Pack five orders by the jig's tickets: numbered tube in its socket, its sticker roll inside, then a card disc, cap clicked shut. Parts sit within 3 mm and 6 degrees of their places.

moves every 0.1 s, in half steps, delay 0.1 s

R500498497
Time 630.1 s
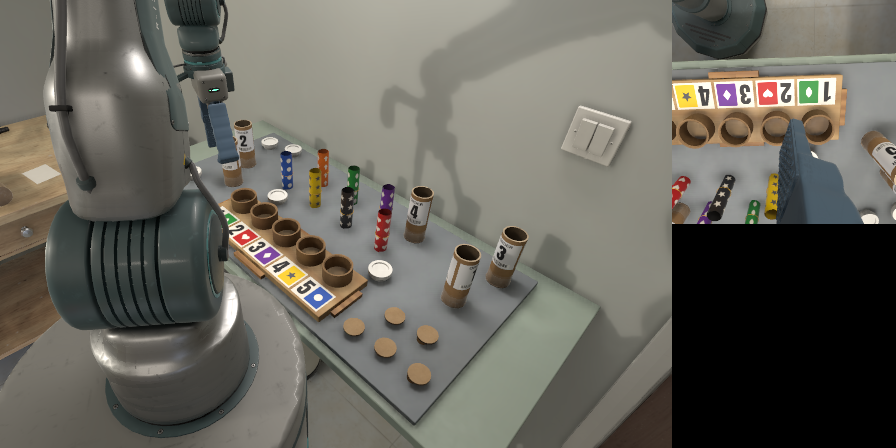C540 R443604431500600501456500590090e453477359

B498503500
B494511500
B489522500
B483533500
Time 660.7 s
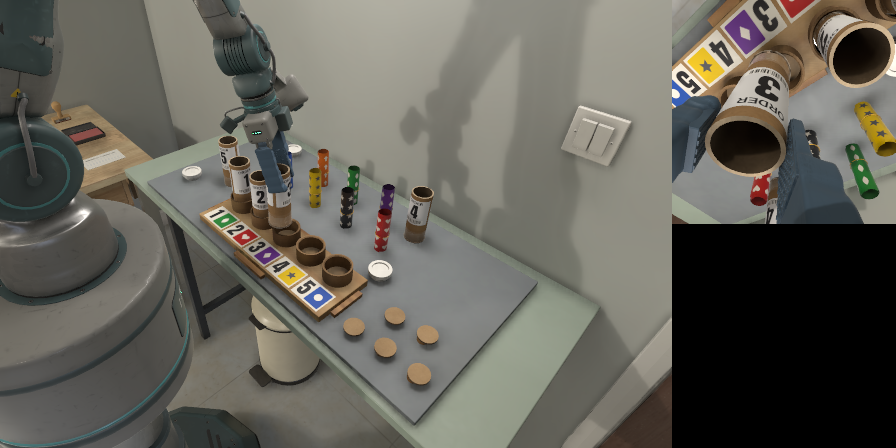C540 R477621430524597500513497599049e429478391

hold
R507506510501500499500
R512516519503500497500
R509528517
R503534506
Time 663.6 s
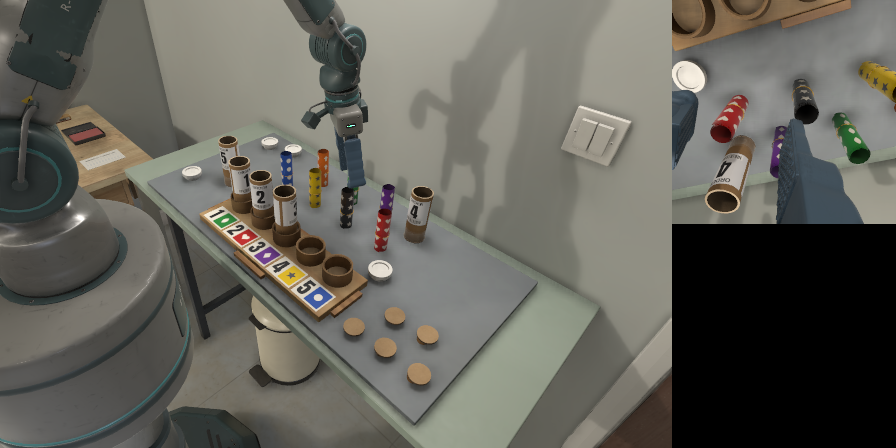C540 R515621439511599505472498596064e453490395

R599518511495464509500
R597520511495466506500
R592518510495468506500
R585516508495470506500
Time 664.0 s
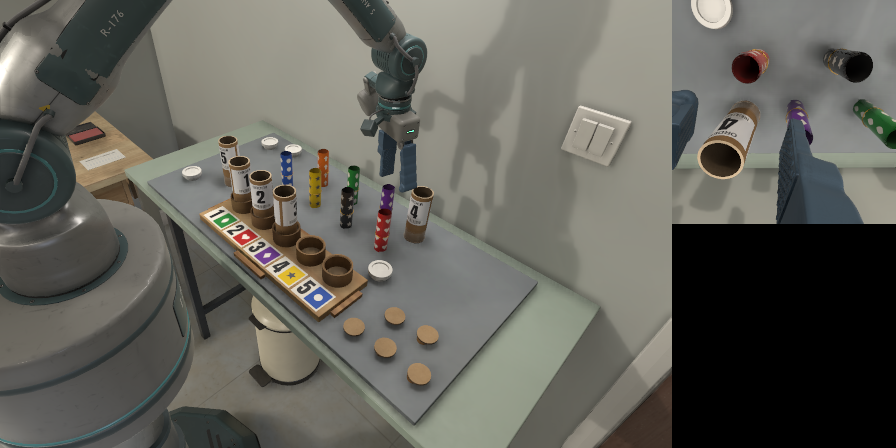C540 R536625441503600503449499586064e468505399

R567510505496476504500
R545506504499484501500
R521502501499492499500
hold
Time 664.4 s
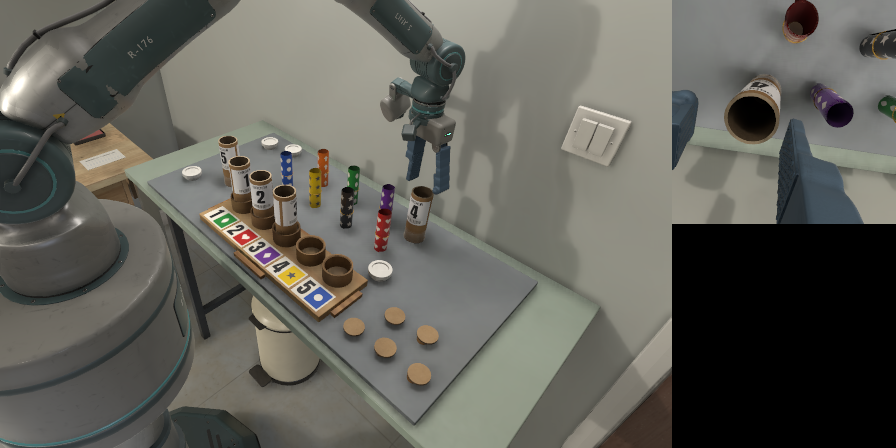C540 R547628442500600500438500578064e476515401

hold
hold
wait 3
R497496500
hold
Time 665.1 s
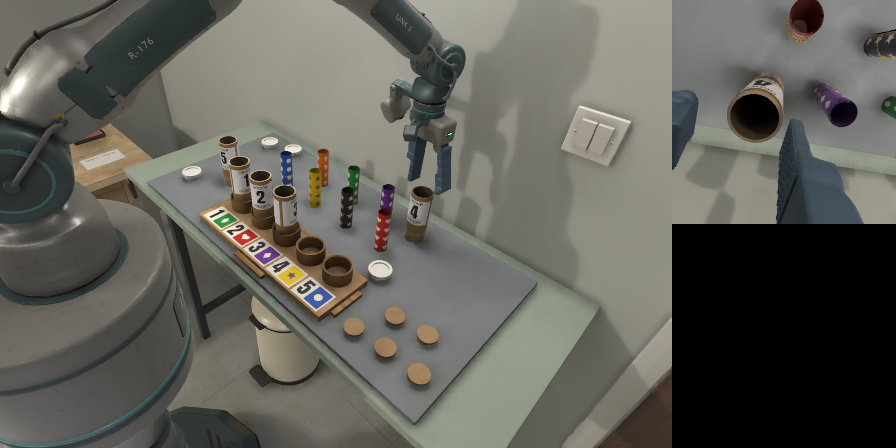C540 R547628442500600500438500578064e475515401

hold
hold
R496516499
R496534499
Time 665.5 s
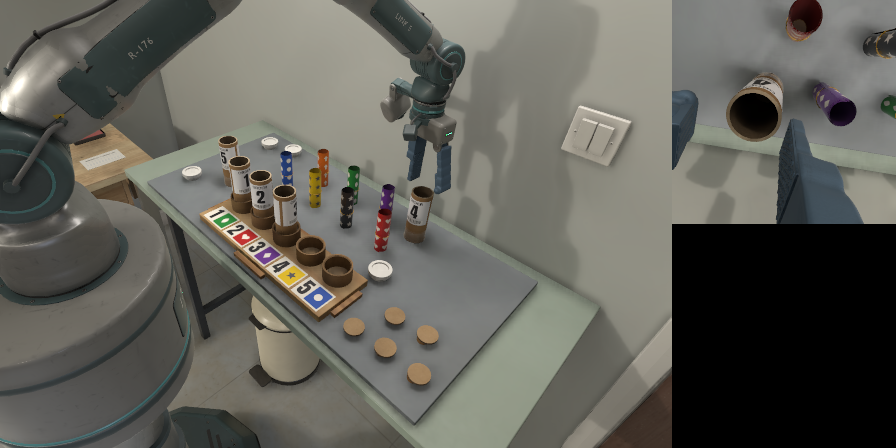C540 R547629443500600500438500578064e476515401

R496546499
R499548499
R500540497
R501530496
